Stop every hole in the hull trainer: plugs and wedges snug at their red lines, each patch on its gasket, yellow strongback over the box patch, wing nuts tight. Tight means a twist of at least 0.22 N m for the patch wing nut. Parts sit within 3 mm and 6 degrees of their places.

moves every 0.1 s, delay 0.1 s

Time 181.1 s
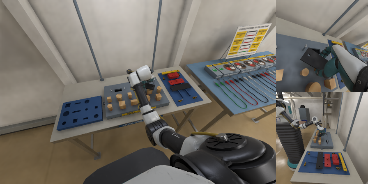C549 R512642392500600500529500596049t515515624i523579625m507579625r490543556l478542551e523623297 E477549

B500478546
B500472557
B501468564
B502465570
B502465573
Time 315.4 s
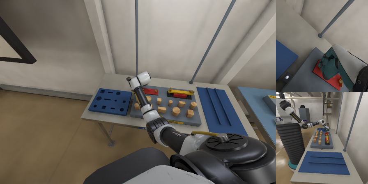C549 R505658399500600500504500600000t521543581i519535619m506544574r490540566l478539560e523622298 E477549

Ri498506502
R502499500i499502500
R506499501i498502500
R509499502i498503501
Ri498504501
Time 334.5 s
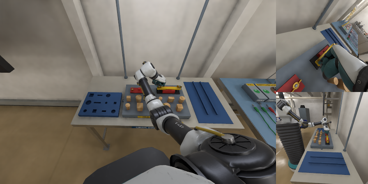C549 R538648398500600500594500533000t521544580i518544623m506544574r490540566l478539560e527612311 E477549

R516498503
R515498495
R511498488i499505502
R506497484
R499498482i499506502
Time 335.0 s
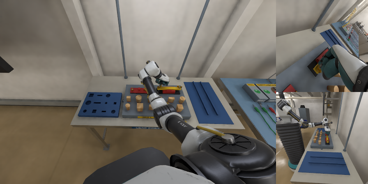C549 R544649397500600500594500533000t521544580i518545624m506544574r490540566l478539560e531614308 E477549

R494499482i499506502
R489499484
R486499489i500501500
R485498496i500499500
R485498502i500495499
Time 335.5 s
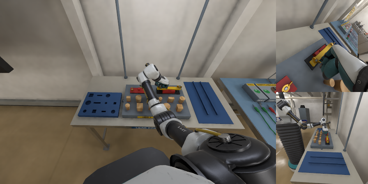C549 R540649391500600500594500533000t521544580i516555626m506544574r490540566l478539560e529618304 E477549

R489498509i501493498
R493498514i501492498
R499498519i501495499
R505498521
R510499516
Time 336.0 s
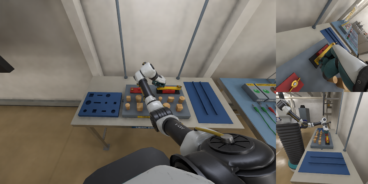C549 R538649397500600500595500533000t521544580i518544623m506544574r490540566l478539560e526613311 E477549

R514499510i499502501
R516498502i499503501
R515498494i499504502
R511498487i499504501
R505498484i499505502
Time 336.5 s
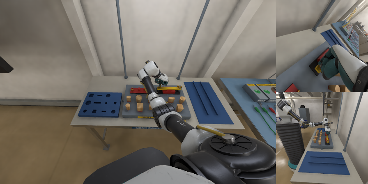C549 R544649398500600500594500533000t521544580i518544623m506544574r490540566l478539560e531613309 E477549

R499498482i498507502
R493498481
R488499485i499504501
R485499490i499504501
R485499497i500499500
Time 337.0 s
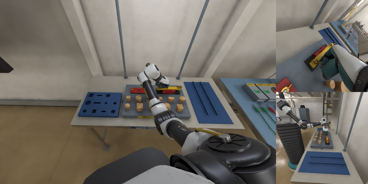C549 R542649391500600500594500533000t521544580i516554626m506544574r490540566l478539560e530618304 E477549

R486499502
R491498503
R495498502
Ri501495499
Ri501494498
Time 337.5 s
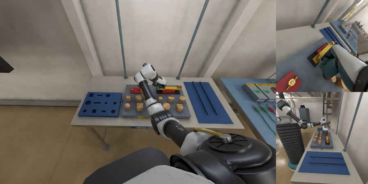C549 R537649391500600500595500533000t521544580i516556627m506544574r490540566l478539560e527617305 E477549

Ri501493498
R498498502i501491497
R497498507i501492497
R497497513
R500497516i501496498
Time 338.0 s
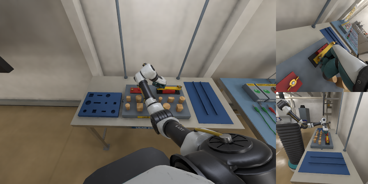C549 R537649393500600499595500533000t521543580i518544623m506544574r490540566l478539560e526615307 E477549

R504497516
R507498511
R508498505i499500500
R509498501i499501500
R509498500
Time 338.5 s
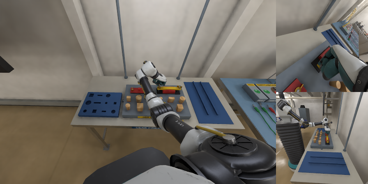C549 R540649399500600500594500533000t521543581i518541622m506544574r490540566l478539560e528611311 E477549

R509498498i499502501
R508498496i499503501
R506498496i499504501
Ri499504502
Ri499505502
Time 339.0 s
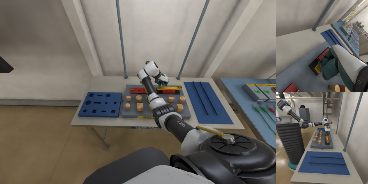C549 R543649399500600500594500533000t521543581i518542622m506544574r490540566l478539560e530612311 E477549

Ri499505502
Ri498508503
Ri498508503
R500498499i498508503
R499498499i498507502
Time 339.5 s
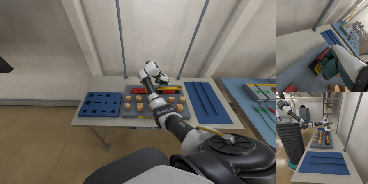C549 R543649399500600500594500533000t521544580i517547624m506544574r490540566l478539560e530612311 E477549

R503490498500499500500
R509480497500497500500i499504501
R519478495500489500500
R525486492500479500500i500498500
R528493491500472500500i501496499
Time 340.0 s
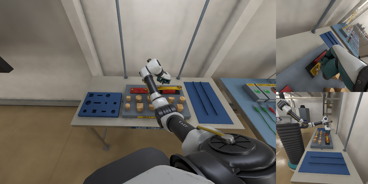C549 R548643398500600500590500543000t521544580i516552626m506544574r490540566l478539560e538615308 E477549

R526495492500470500500
R524496494500469500500
R523497494500470500500
R523497494500470500500
R524497493501469500500
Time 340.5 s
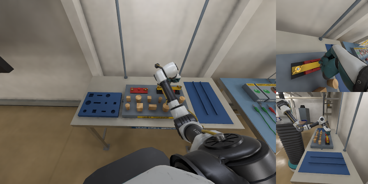C549 R561642395500600500556500583000t521544580i517548625m506544574r490540566l478539560e563618298 E477549

R525497493501470501500
R526498492500473501500
R524498493500479501500
R521499494500486501500
R513499497500493501500
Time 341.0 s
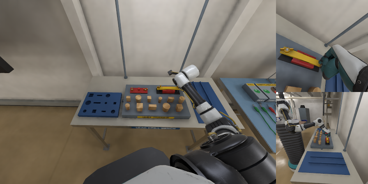C549 R574642392500600500513500599000t521544580i517548625m506544574r490540566l478539560e591605290 E477549

hold
hold
R499499499
hold
R500500499
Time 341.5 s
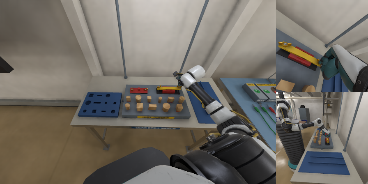C549 R576642392499600500509500600000t521544580i517548625m506544574r490540566l478539560e594603289 E477549

R500506499500500499500
R499511499
R499513499
R499511502
R497506509
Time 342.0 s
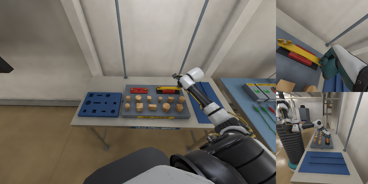C549 R576647392500600500509500600000t521544580i517548625m506544574r490540566l478539560e591607288 E477549

R496501515
R499499517
R505499515i499504501
R511499510
R514499502
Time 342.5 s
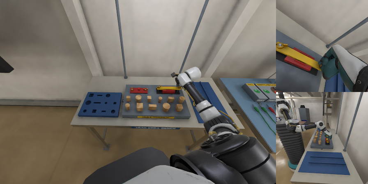C549 R577648399500600499509501600000t521544580i518545623m506544574r490540566l478539560e584609295 E477549

R516498495i499504501
R515498488
R512498483i499505502
R507499481
R499499482i499504501
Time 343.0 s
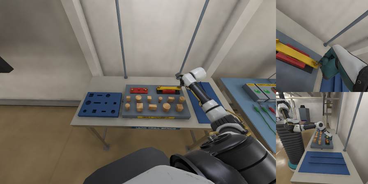C549 R584648395500600500509500600000t521544580i517549625m506544574r490540566l478539560e593604289 E477549

R492499485500500500500i500501500
R487498491i500499500
R484498497
R483499504i500498499
R482499511i500498499
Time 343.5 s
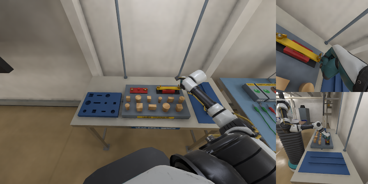C549 R580649391501600500509500600000t521544580i517549625m506544574r490540566l478539560e592605287 E477549

R485498516
R490499518i499504502
R499500517
R506500513
R512499507
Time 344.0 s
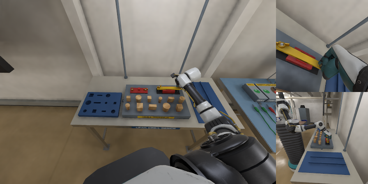C549 R577649398500600500509500600000t521544580i518546624m506544574r490540566l478539560e584609294 E477549

R515498500
R516498493i499504501
R514498488
R510498484i500501500
R505498482i500501500
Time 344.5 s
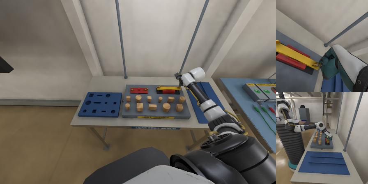C549 R583649396500600500509500600000t521544580i517551625m506544574r490540566l478539560e591605290 E477549

R498498483
R492499486i500498500
R486499492i500496499
R484499498
R482499505i501495499
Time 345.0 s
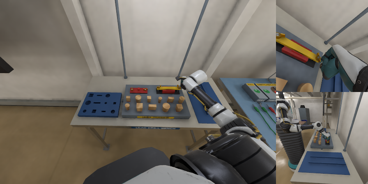C549 R581649391501600500509500600000t521544580i516553626m506544574r490540566l478539560e594604287 E477549

R481498511
R484498517i500499500
R491499518i500501500
R499500517
R507499513i499503501
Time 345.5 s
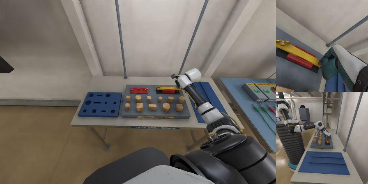C549 R576649397500600500509500600000t521544580i518542622m506544574r490540566l478539560e584610293 E477549

R513499507i499505502
R516498500
R515498492
R513499487
R510499483
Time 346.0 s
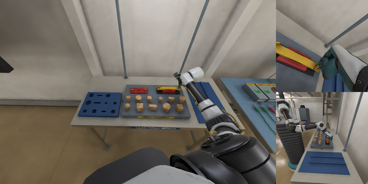C549 R582649398500600500509500600000t521544580i517547624m506544574r490540566l478539560e589606292 E477549

R505499481
R497498483i500496499
R492498486i501495498
Ri501493497
Ri501495498
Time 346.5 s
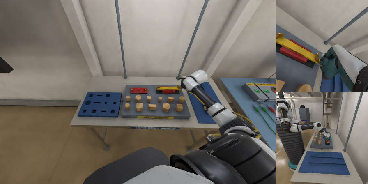C549 R582649391500600500509500600000t521544580i517547624m506544574r490540566l478539560e595603286 E477549

R498498499i500499499
hold
hold
R492498500i499500500
R486498501i501494498
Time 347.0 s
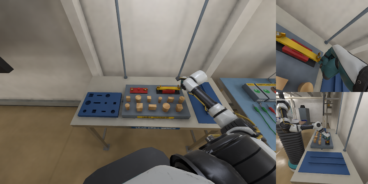C549 R582649390500600500509500600000t521544580i518546623m506544574r490540566l478539560e595603286 E477549

R482498505i500498499
R483499508i501496498
R488499509i501496498
R493500509i500497499
R498500509i500498500
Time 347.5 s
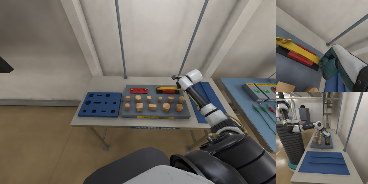C549 R576649394500600500509500600000t521544580i519538619m506544574r490540566l478539560e587609290 E477549

R500500510
R503499509
R504499508i500499499
R503499505i500500499
R502499502i500502501
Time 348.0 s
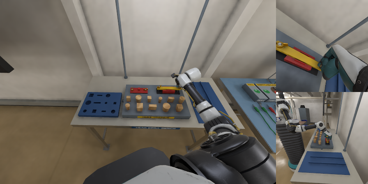C549 R577649398500600500509500600000t521543581i520533617m506544574r490540566l478539560e584609294 E477549

Ri500504503
Ri500506504
Ri500507504
R501499501
R504499501i499504503
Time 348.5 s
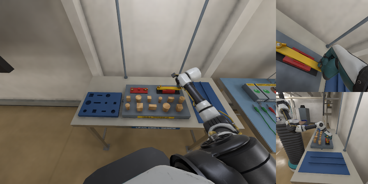C549 R577649398500600500509500600000t521543581i520534618m506544574r490540566l478539560e584609294 E477549

R506499501i498505503
R506499501i498506503
Ri497508504
Ri497509503
Ri497507502
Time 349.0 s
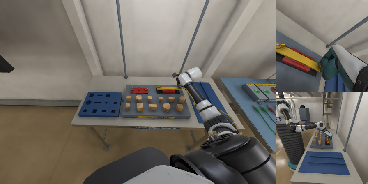C549 R578649399500600500509500600000t521542581i519539621m506544574r490540566l478539560e585609295 E477549

Ri497508503
R504500499i497509503
R507500499i496509503
R508500499i496511503
Ri496511503
